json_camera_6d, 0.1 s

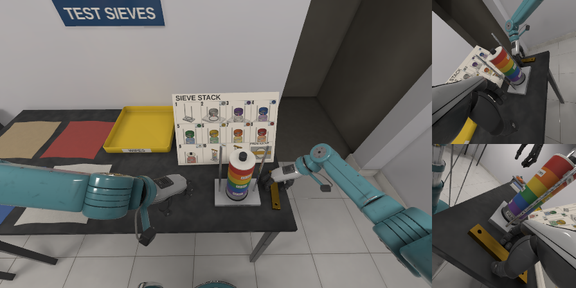R 233 172 721, -4 66 75, -100 -9 3, 41, tips 15 21 125, 22 76 126, 3 77 125. L -104 162 507, 0 67 74, -63 58 -52, 48, tips 15 -15 125, 21 -79 125, 4 -78 125. Base. Head 0 48. Camera 1447, 0 -67 -74
{"right": {"position": [0.233, 0.172, 0.721], "rotation": [-0.085, 0.743, -0.664, -0.996, -0.088, 0.029], "gripper": 0.041, "thumb": [0.015, 0.021, 0.125], "index": [0.022, 0.076, 0.126], "middle": [0.003, 0.077, 0.125]}, "left": {"position": [-0.104, 0.162, 0.507], "rotation": [0.779, 0.468, -0.418, -0.627, 0.580, -0.520], "gripper": 0.048, "thumb": [0.015, -0.015, 0.125], "index": [0.021, -0.079, 0.125], "middle": [0.004, -0.078, 0.125]}, "base": [0.000, 0.000, 0.000], "head": [0.001, 0.839]}

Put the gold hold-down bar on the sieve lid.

{"right": {"position": [0.233, 0.173, 0.722], "rotation": [-0.085, 0.743, -0.664, -0.996, -0.088, 0.029], "gripper": 0.044, "thumb": [0.015, 0.015, 0.123], "index": [0.021, 0.073, 0.126], "middle": [0.004, 0.073, 0.126]}, "left": {"position": [-0.104, 0.162, 0.507], "rotation": [0.779, 0.468, -0.418, -0.627, 0.580, -0.520], "gripper": 0.049, "thumb": [0.015, -0.015, 0.125], "index": [0.021, -0.079, 0.125], "middle": [0.004, -0.078, 0.125]}, "base": [0.000, 0.000, 0.000], "head": [0.000, 0.839]}
